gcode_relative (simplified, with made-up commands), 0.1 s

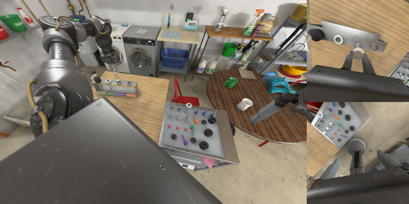R 367 -123 1359, 0 0 -100, 0 -100 0, 110. L 410 724 1107, 0 0 -100, 58 -82 0, 27. Base. Head 42 53. Camera 105 50 1588, 45 40 -80, 66 -75 0

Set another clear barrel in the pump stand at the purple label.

T2 G91 G1 X0.1 Y0.7 Z-1.5 A0.0 B0.0 C0.0 S21.0
